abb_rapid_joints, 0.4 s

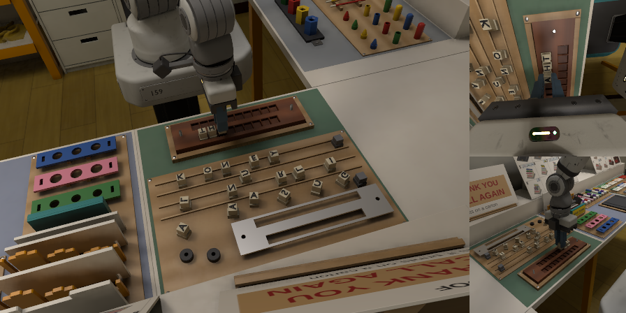R joints -12 12 136 0 32 101, 398 72 850, 0 0 -100, -100 0 0, 14. Torso joints 415. Camera 922 -12 1349, -64 13 -75, 27 96 -6
MoveAbsJ [-11.8,12.0,136.4,0.3,31.8,101.4], vmax, fine, tool0;
g_MoveTo 13.7;
Set_torso [415.1];

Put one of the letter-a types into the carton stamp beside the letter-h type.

MoveAbsJ [-11.8,13.6,136.7,0.3,29.9,101.3], vmax, fine, tool0;
g_MoveTo 0.0;
